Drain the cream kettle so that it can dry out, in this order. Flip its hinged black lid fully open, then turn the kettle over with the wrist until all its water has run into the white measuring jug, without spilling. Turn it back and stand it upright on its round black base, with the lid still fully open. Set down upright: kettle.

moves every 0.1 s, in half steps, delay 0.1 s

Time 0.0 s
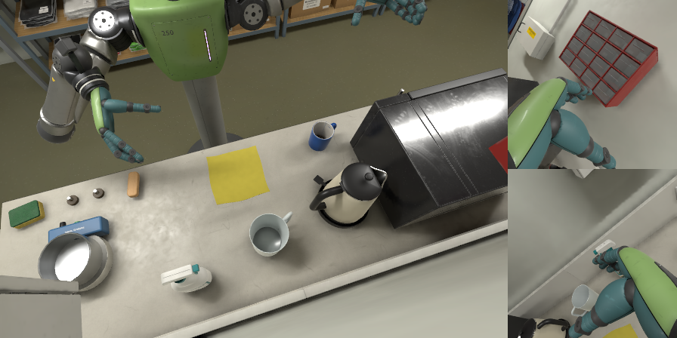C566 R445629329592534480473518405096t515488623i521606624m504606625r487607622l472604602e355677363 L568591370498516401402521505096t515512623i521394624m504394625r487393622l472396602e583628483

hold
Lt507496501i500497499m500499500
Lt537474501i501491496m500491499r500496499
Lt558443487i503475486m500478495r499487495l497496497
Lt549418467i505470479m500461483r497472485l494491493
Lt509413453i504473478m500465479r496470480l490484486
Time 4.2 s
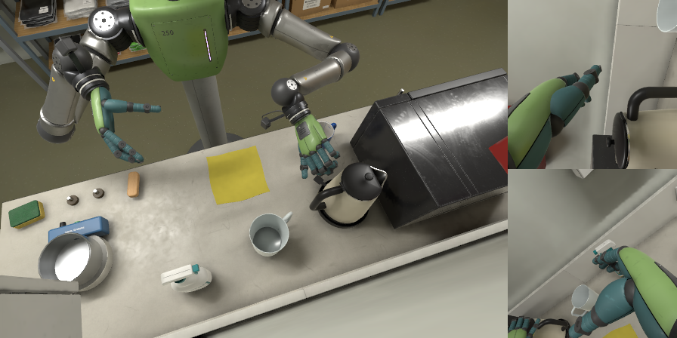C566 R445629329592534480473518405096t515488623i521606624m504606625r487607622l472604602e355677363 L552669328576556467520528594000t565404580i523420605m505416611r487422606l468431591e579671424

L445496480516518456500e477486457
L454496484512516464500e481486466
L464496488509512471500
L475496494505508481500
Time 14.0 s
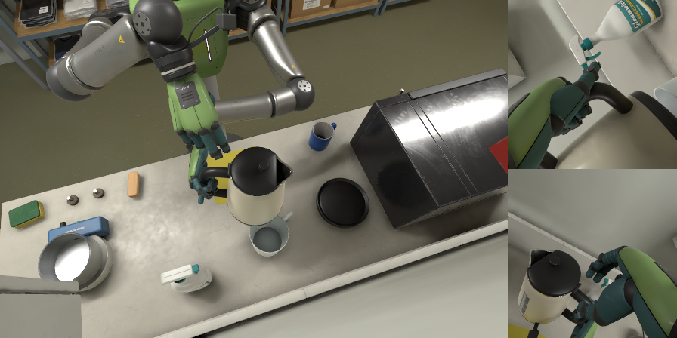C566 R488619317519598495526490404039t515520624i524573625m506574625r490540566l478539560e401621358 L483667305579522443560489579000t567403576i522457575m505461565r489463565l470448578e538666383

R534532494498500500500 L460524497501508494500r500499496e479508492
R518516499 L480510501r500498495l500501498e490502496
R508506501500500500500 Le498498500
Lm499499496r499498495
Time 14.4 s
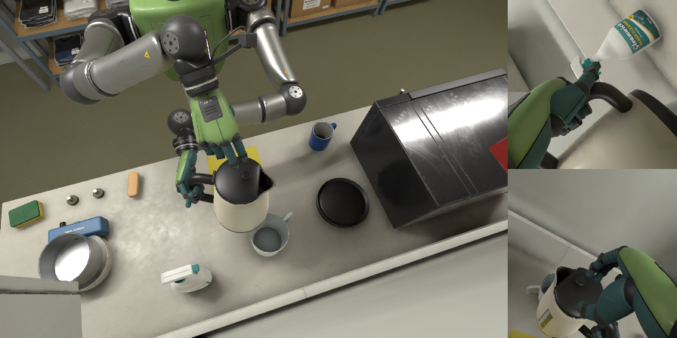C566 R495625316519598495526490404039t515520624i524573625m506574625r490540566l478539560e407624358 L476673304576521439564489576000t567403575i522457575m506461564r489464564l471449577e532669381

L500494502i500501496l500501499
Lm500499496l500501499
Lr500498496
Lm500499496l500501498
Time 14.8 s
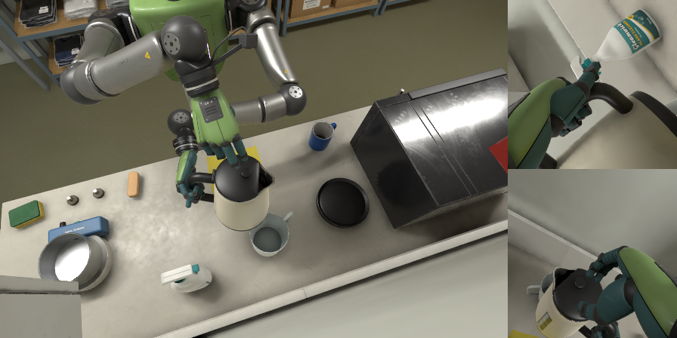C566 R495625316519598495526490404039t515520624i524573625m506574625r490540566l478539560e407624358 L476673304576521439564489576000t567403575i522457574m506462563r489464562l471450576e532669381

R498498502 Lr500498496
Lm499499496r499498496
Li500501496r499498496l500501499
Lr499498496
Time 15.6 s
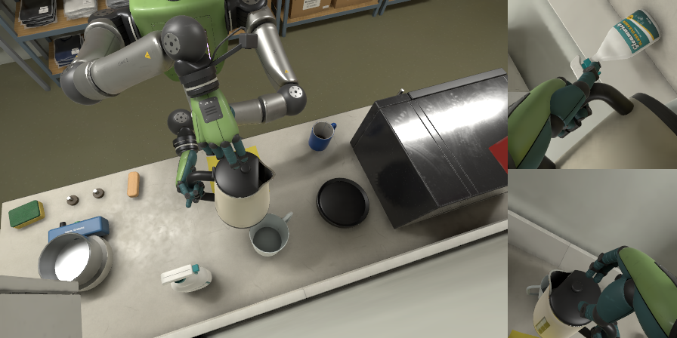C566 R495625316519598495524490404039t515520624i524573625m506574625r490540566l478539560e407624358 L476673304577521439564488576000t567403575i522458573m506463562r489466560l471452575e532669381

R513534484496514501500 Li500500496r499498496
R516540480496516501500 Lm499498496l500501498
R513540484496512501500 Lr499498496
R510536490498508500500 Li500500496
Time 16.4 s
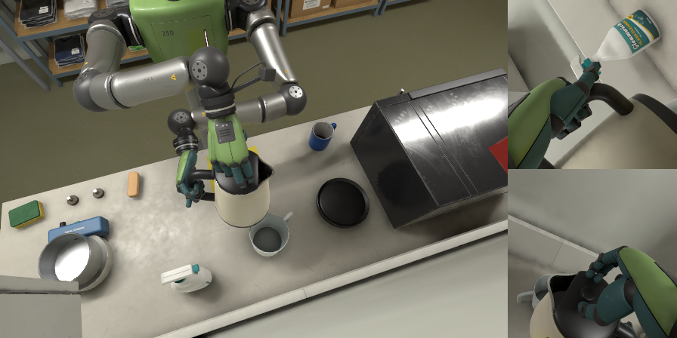C566 R499638311517598489512487402039t515520624i524573625m506574625r490540566l478539560e411630357 L476673304576521439564488576000t567403575i522459572m506463560r489467558l471453573e532669381

hold
L500492502501500492500
Lm499498496r499497496
Rt498501500
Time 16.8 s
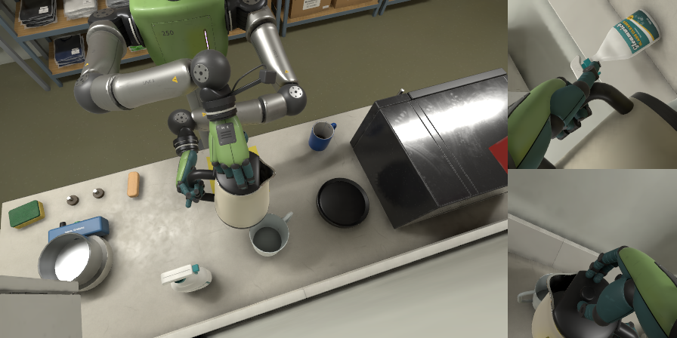C566 R499639311517598489512487402039t516520624i524573625m506574625r490540566l478539560e411631357 L476673304576521439564489576000t567402575i522459572m506464560r489467557l471454573e532669381

Rt499504500i500496500m500496500
Rt499505500i500495500m500495500
Ri500495500m500495500
Rt499504500i500495500m500495500
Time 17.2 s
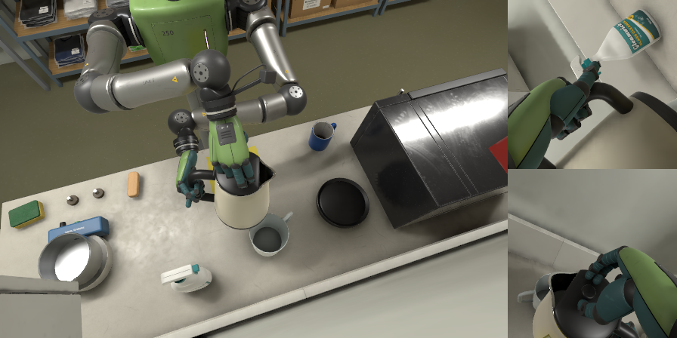C566 R499639311517598489512487402032t516523624i524569625m506570625r490540566l478539560e411631357 L476673304576521439564489576000t567402575i522459572m506464560r489467557l471454573e532669381

Rt499504500i500495500m500495500
Rt499504500i500495500m500495500
Rt499505500i500495500m500495500
Rt498505500i500495500m500495500
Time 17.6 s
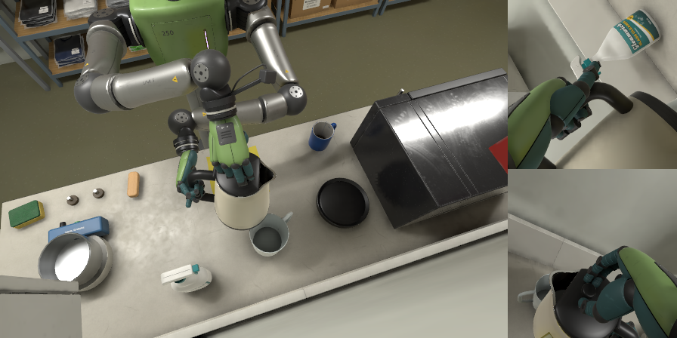C566 R499639311517598489512487402024t517525625i524563626m506564625r490540566l478539560e411631357 L476673304576521439564489576000t567402575i522459572m506464560r489467557l471454573e532669381

Rt498506500i500494500m500495500
Rt499507500i500494500m500495500 Ll500501498
Rt499502499i500499499m500495500
Rm500495500
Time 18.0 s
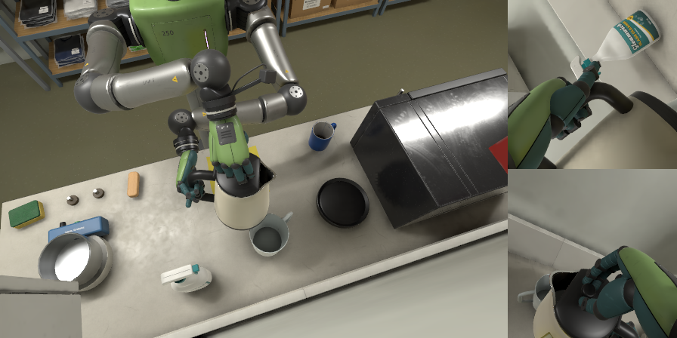C566 R499639311517598489512487402016t516527626i524559626m506558625r490540566l478539560e411631357 L476673304576521439564488576000t567402575i522459572m506464560r489467557l471454573e532669381

Rm500495500
Rm500495500
R498504500t500514497i499496499m500496498r500500499l501500499
Rt502530490i498489496m499490493r500500497l501500497
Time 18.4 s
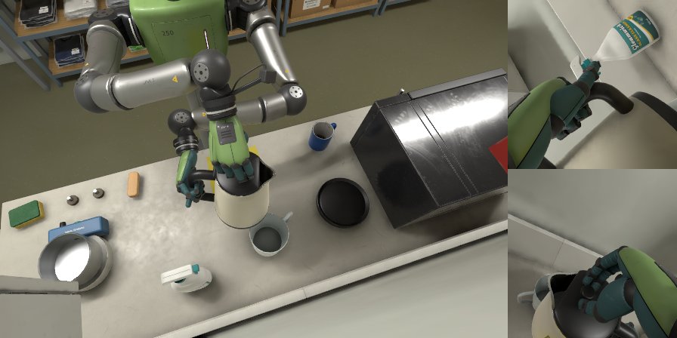C566 R499639311517598489512486402018t516524625i524559625m506554626r490540566l478539560e411631357 L476673304576521439564488576000t567402575i522459572m506464560r489467557l471454573e532669381

Rt504543481i497483492m498484489
Rt504542480i497481491m499482489r500500497l501500497
Rt504539482i496480491m498485492r500500497l501500497
Rm498485492r500500497 L498496502
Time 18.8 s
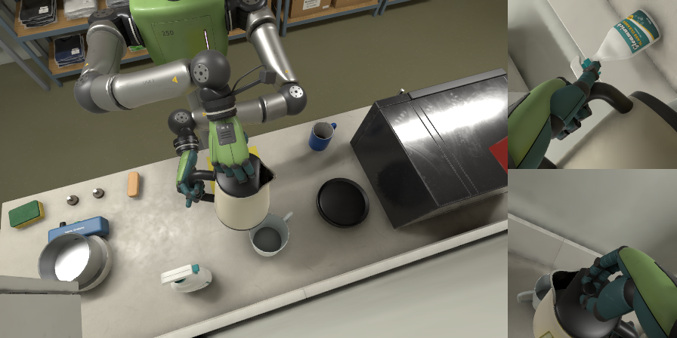C566 R499639311517598489512487402008t516531624i528557624m506551623r490540563l479539557e411631357 L476673304576521439564488576000t567403575i522459572m506464560r489467557l471454573e532669381

Rr500500497l500500498
R500502500498500500500t503537482i493480491m498486493r500500497l500500498
L497494504
R500500500i493479490r500501498l500501498
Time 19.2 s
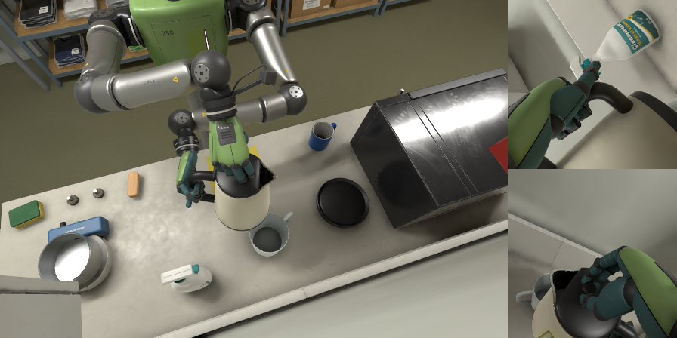C566 R499640310516598488512486402008t517532624i527558625m506552623r490540559l479539554e411631357 L476673304576521439564488576000t567403575i522459572m506464560r489467557l471454573e532669381

R500498500500500498500
R498494500499500492500
R494488501498500486500m498486493r499501499l500501499
R489478502498498475500
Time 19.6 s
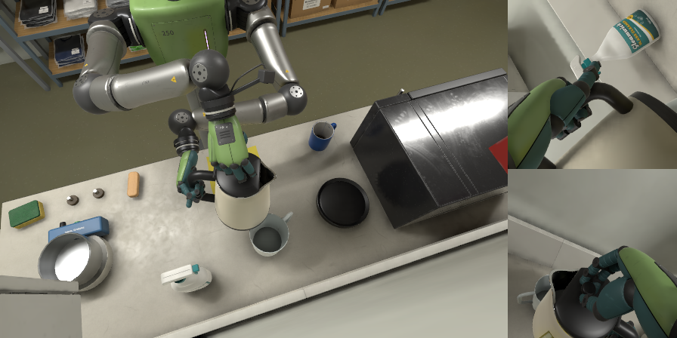C566 R499639310520597488512486402008t517531624i529557625m507552623r490541558l479540552e410631357 L476673304576521439564488576000t567403575i522459572m506464560r489467557l471454573e532669381

R486470502498498467500e447516487
R479466502499498461500i491480489r500501499l500501499e441520488 Li500500496m500498496r499498496
R475462504499498459500 Lm500498496
R471462503499498459500i492478489m499487494r500502499 Li500500496m500498496l500501498
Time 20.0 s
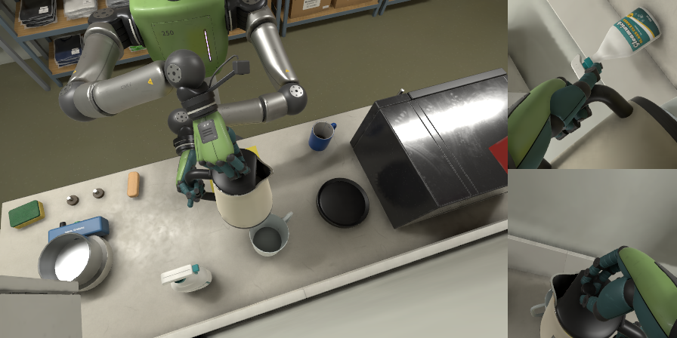C566 R496634311541590488509483402010t516530624i524558625m506552623r490542556l478542551e400635354 L476672304576520439564487576000t568405578i522460571m505464559r488466555l471455572e532668381

R469462505497498459500 Li500500496m500498496r500499497
R465462504497498459500 Li500500496
R461472503499498459500 Li500500495r500499497l500501498
R461480503499498459500 Ll500500497
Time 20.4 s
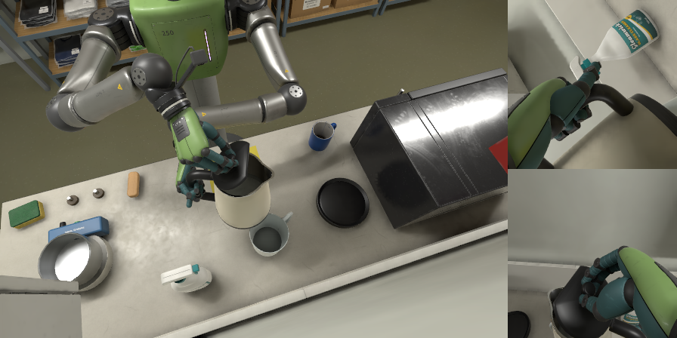C566 R490628311566575488505480402009t518530624i526556625m508552624r490543556l478542551e388644352 L476673304576521439564487576000t567403576i522461570m506464558r489468555l471456572e532668381

R461486503496500463500
R457490501496500463500e442554508 Ll500500498
R457496501498498463500e443556512 Lr500498496
R459500501498498465500e451558516
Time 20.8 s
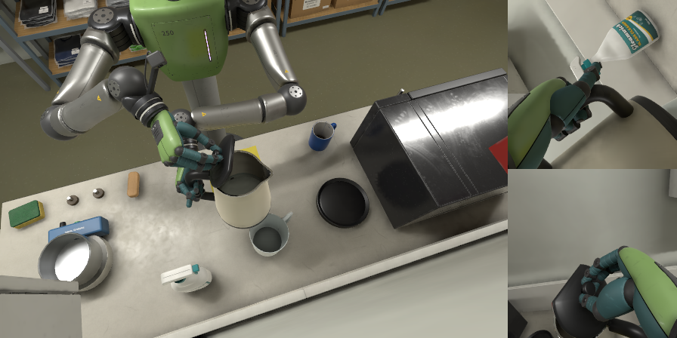C566 R482625312584553488500478402008t518531624i526556624m508553625r490543556l478542551e375656353 L476673304576521439564487576000t568404576i522461570m506464558r489468554l471456571e532669381

R464502500497500469500m497485491
R472502499498502477500
R482502499500502488500
R490500498499500496500m500484490
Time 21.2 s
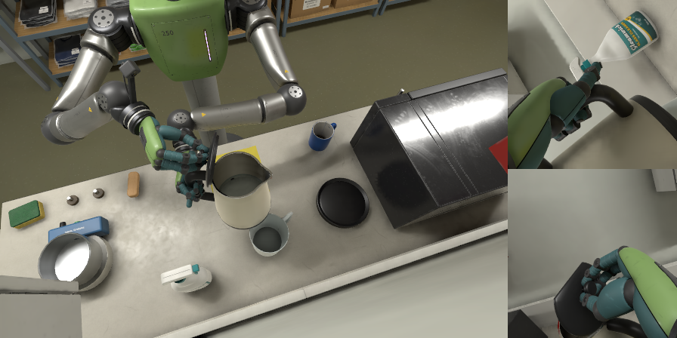C566 R477625312593535488496478403006t518533623i526555624m504552625r490543556l478542551e367667356 L475673304576521439564487576000t568404576i522461570m506465558r489468554l471456571e532669381

R494500499
R496500499500502500500
hold
hold
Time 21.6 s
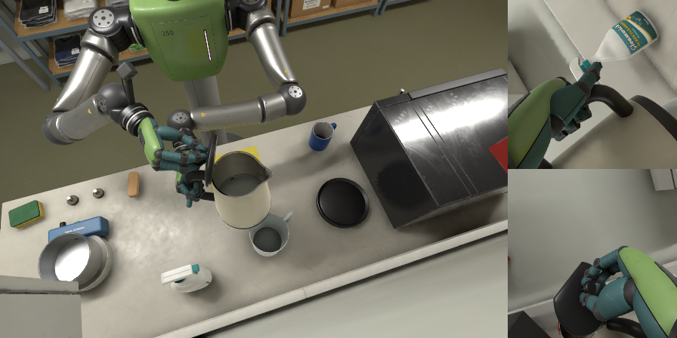C566 R476625312594533489496478403006t518533623i526555624m506552625r490543556l478542551e366669357 L476673304576521439564486576000t568404576i522461570m506465558r489468554l471456571e532669381

Rt500524490i495486493m499490494
Rt500506499i498497499m500497499
Rt500499500i500501500m500501500
Rt500499500i500502500m500501500
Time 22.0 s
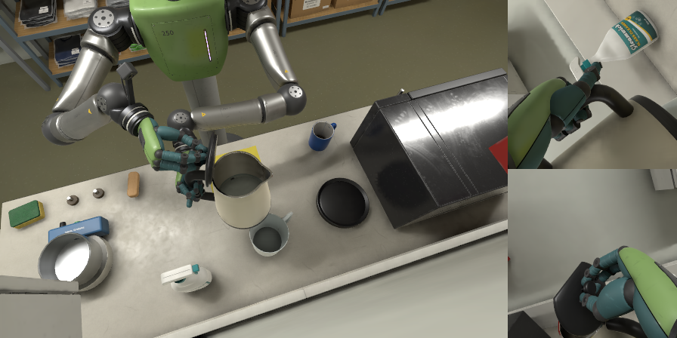C566 R476625312594533489496478403008t518532624i526556624m506553625r490543556l478542551e366669357 L476673304576521439564487576000t568404576i522461570m506465558r489468554l471456571e532669381

Rt500498500i500502500m500502500
Rm500502499
Rt499495500i500507500m500510499r500499502l500499501
Rt497490500i499513501m500519499r500496504l501497503
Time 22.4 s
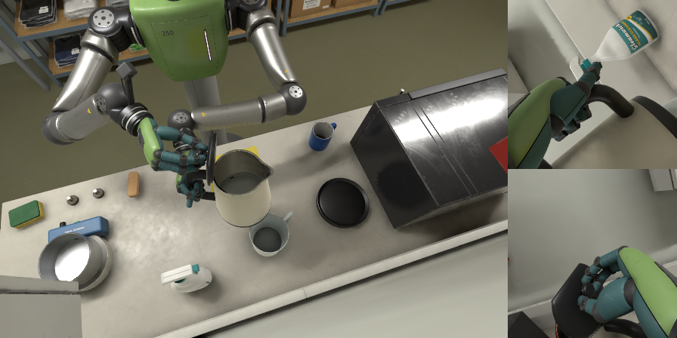C566 R476625312593534488496478403015t519527624i526559624m506556625r490543556l478542551e366668357 L476673304576521439564487576000t568404576i522462569m506465558r489468554l471456571e532669381

Rt496489500m500516500r500499505l500499504
Rt496491500i498507501m500508501r500499503l500499503 Lr499498496
Rt497495500r500501504l501499505 Ll500500498
Ri499501500
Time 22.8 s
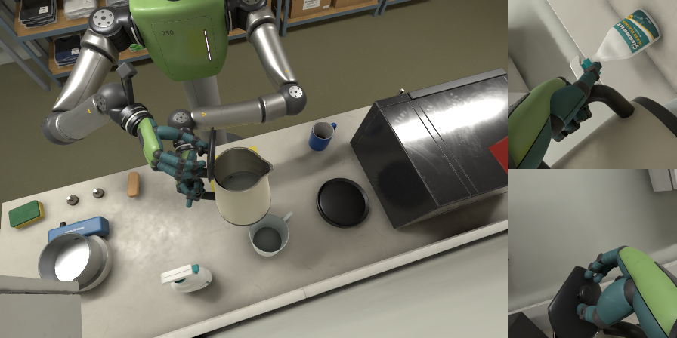C566 R476625312593534488496478403042t515516624i525571625m506573625r490541561l478540555e366668357 L476673304577521439564488576000t568403576i522462569m506465557r489468553l471456570e532669381

R496498501t499500500r500501503l501500504 Li500500496
R483494503t499501500r500500502 Lr499498496
R469488505498500502500t501504500 Ll500500498
R454484506497498508500t502505500r500499501
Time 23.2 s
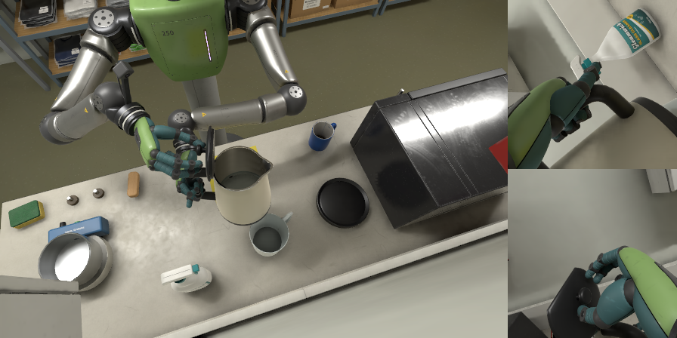C566 R473624312593534488496477403042t513515624i524572625m506573625r490541565l479539559e365668357 L476673304577521439564488576000t567403576i522462569m506465557r489468552l472457570e532669381

R446482507492496513500t502505500r500499501 L498492502503500496500i500500496
R444482507486494522500t501504500 L498482502504502499500l500500498
R444486507485492528500 L493468503507504505500
R444490507484492532500 L491452505508508514500
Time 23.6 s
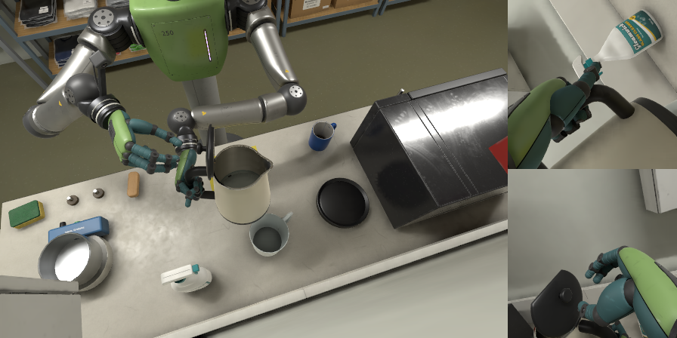C566 R462621313589545488502469405037t515521624i524572625m506573625r490540566l479539560e356664360 L475671304575523438565489575000t568403576i522462568m506465556r489468551l472457569e532668381

R444498507482492531500e453468522 L487446504509510520500e510480500
R444504507482490531500 L487452504510512524500l500500498e512486502
R444506507482490531500 L485464505512512524500e511496504
R444510507482492531500 L485478504512512526500e511504506
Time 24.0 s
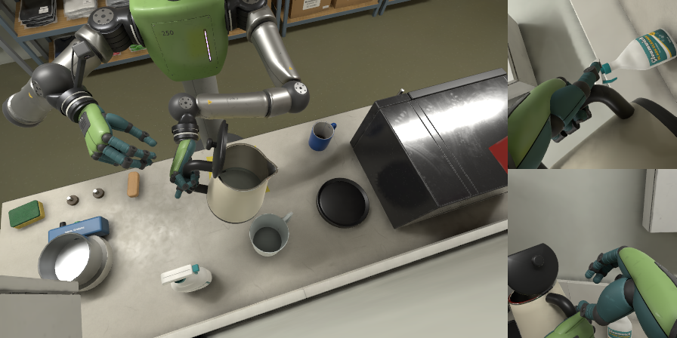C566 R449622314577563486517460410036t515521624i524572625m506573625r490540566l479539560e346657365 L473662305564540434572499569000t568403576i522462568m506465556r489468551l472457569e534666381

R444512507482492531500 L485486504512514526500r499497496e513510506
R444512507482492531500 L485492504510514526500e515514509
R444512507482492531500 L485494504510512526500e515516509
R446512509483492529500 L485498504510512526500e512518510
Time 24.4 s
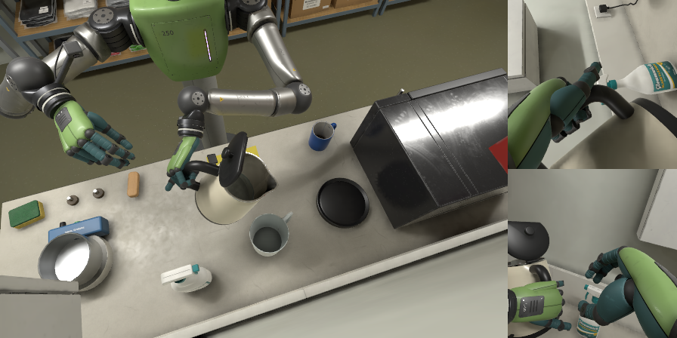C566 R436625315561577480533454418036t515521624i524572625m506573625r490540566l479539560e338654370 L469661305545558432577513562000t568404576i522462568m506465556r489468551l472457568e536669383

R452512508483492528500 L487502504510512522500e512520510
R466508506488494520500 L489508504509510518500e512522510
R479504504494496513500 L491512503507508516500e510522512
L491516503506506513500e510522512
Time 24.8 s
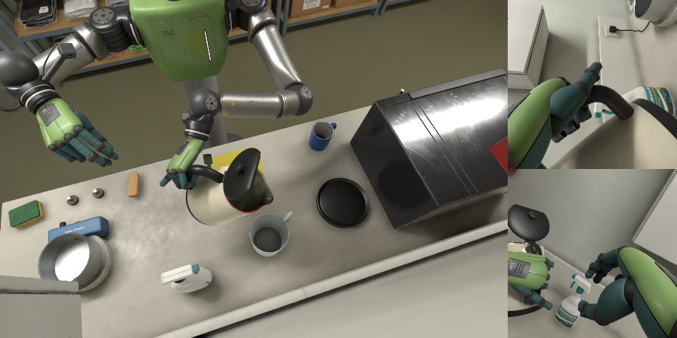C566 R426628316547584475545452425036t515521624i524572625m506573625r490540566l479539560e332653375 L466664305527569432579525556000t568404577i522462568m506465556r489468551l472457568e538675385

L493516503507506509500e510518510
L493518503505506507500e508518510
L493516503503504507500i500500496e508518510
L495516503505504505500e508516510
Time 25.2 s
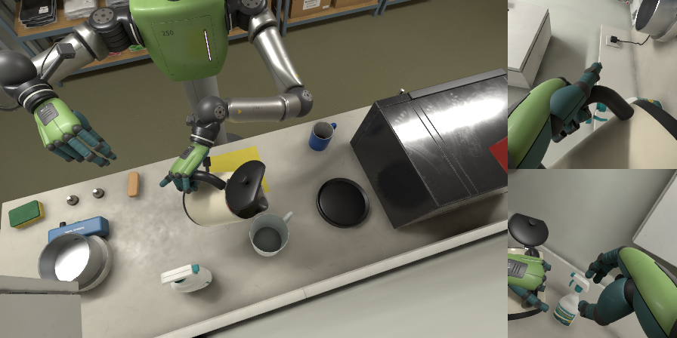C566 R426628316546585474546452425036t515521624i524572625m506573625r490540566l479539560e332653375 L464670305516573433578532553000t568404577i522462568m506465556r489468550l472457568e539680388

L495514503504502503500e507512509
L498512502504502503500r499498497e507508507
L495506503e505506505
L498500502502502498500e504502503
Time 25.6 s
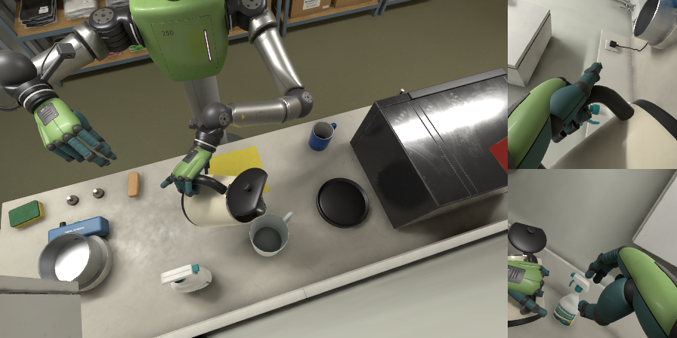C566 R426628316546585474546452425036t515521624i524572625m506573625r490540566l479539560e332653375 L463674305510575434577536552000t568404577i522463568m506465556r489468550l472457568e540684390

L497498504e504498501
R500500502 Le504496501
Le504494499
Le504494499
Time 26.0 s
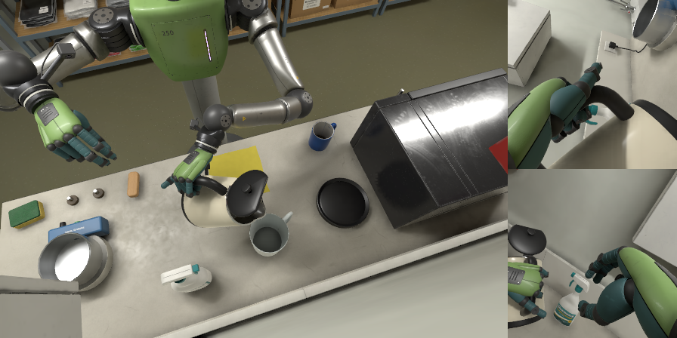C566 R426628316546585474546452425036t515521624i524572625m506573625r490540566l479539560e332653375 L463675305509575434577537552000t568404577i522463568m506465556r489468550l472457568e540686390

Le502494498
Le504494499
Li500499496e502494498
L498490502e502492498
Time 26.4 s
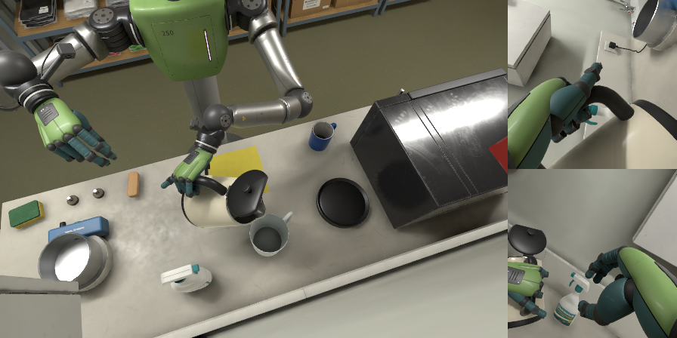C566 R426628316546585474546452425036t515521624i524572625m506573625r490540566l479539560e332653375 L463675305509575434577537552000t568404577i522463568m506465556r489468550l472457568e540686390

Le502492498
hold
hold
L500492500502500502500e504498501
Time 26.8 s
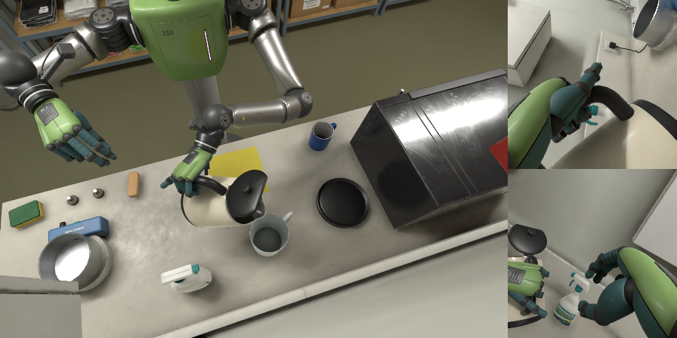C566 R426628316546585474546452425036t515521624i524572625m506573625r490540566l479539560e332653375 L463675305509575434577536552000t568404577i522463568m506465556r489468550l472457568e540685390

L501490496503500507500e504500503
L501490492505500509500e502500500
L500488488506500511500
L502488488506500511500
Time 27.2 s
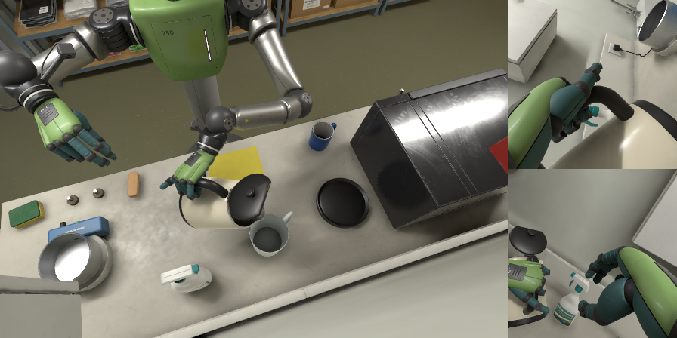C566 R426628316546585474546452425036t515521624i524572625m506573625r490540566l479539560e332653375 L463674304503576436574542553000t568404577i522463568m506465556r489468550l472457568e540686390

L502488490504500511500
L504488490504498511500
L502488490504500511500
L503486492505500509500
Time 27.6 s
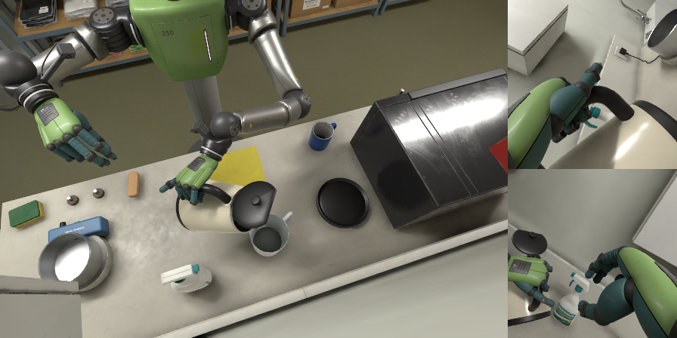C566 R426628316546585474546452425036t515521624i524572625m506573625r490540566l479539560e332653375 L463673301494578438569548554000t568404577i522463568m506465556r489468550l472457568e539688391

L507486493505500509500e506498501
L507484495505500509500e508498503
L509484497505500509500l500500498e506496501
L511482498505500507500e508496501
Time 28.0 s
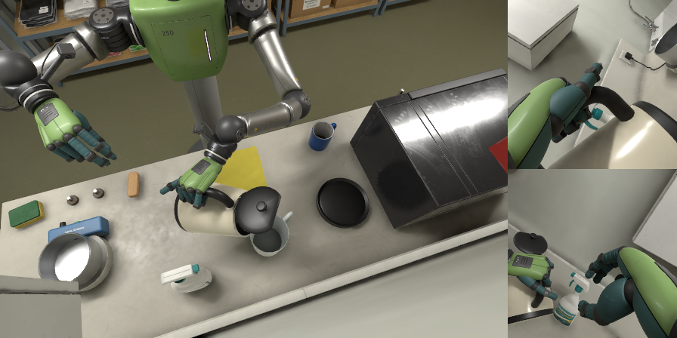C566 R426628316546585474546452425036t515521624i524572625m506573625r490540566l479539560e332653375 L464671299486578439564554555000t568405578i522463568m506465556r489468550l472457568e539688391

L511484498505500507500e508494501
L509484497505500507500i500499496e506494501
L508484499505500507500e506494501
L508484499505500505500e506494501
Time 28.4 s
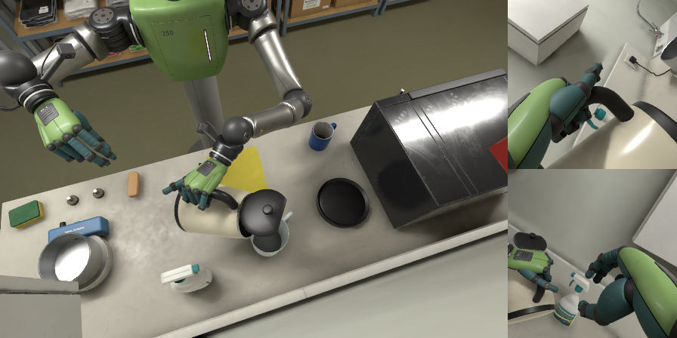C566 R426628316546585474546452425036t515521624i524572625m506573625r490540566l479539560e332653375 L466669298480578441560557556000t568405578i522463568m506465556r489468550l472457567e540688391

L510484500505500505500e506494501
L508484499505500505500e506494501
L508486499505500505500e506494501
L506486499505500505500e504494501
